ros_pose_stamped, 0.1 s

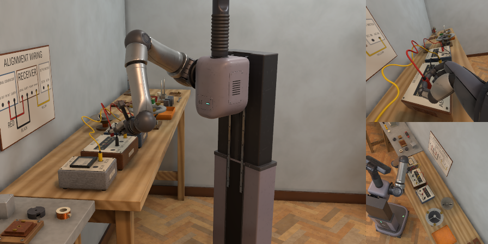R 427 -172 1000, 58 -70 -42, -79 -61 -8, 1, tips 15 29 90, 15 48 91, 6 38 53, -8 37 47. Base. Camera 1117 1075 1418, -62 -74 -26, -77 64 0
pose: {position: {x: 0.4266, y: -0.1723, z: 1.0001}, orientation: {x: 0.748, y: -0.388, z: 0.496, w: 0.207}}
gripper: {position: 0.0014}
thumb: {thumb_x: 0.0147, thumb_y: 0.0292, thumb_z: 0.0899}
index: {index_x: 0.0153, index_y: 0.0485, index_z: 0.0914}
middle: {middle_x: 0.0057, middle_y: 0.0378, middle_z: 0.0529}
ring: {ring_x: -0.0083, ring_y: 0.0367, ring_z: 0.0465}
base: {forward: 0.0000, left: 0.0000, turn_left: 0.000}

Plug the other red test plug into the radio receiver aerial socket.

pose: {position: {x: 0.4258, y: -0.1702, z: 0.9785}, orientation: {x: 0.754, y: -0.372, z: 0.499, w: 0.211}}
gripper: {position: 0.0000}
thumb: {thumb_x: 0.0164, thumb_y: 0.0417, thumb_z: 0.0840}
index: {index_x: 0.0179, index_y: 0.0355, index_z: 0.0824}
middle: {middle_x: 0.0057, middle_y: 0.0377, middle_z: 0.0533}
ring: {ring_x: -0.0083, ring_y: 0.0368, ring_z: 0.0465}
base: {forward: -0.0002, left: 0.0000, turn_left: 0.000}
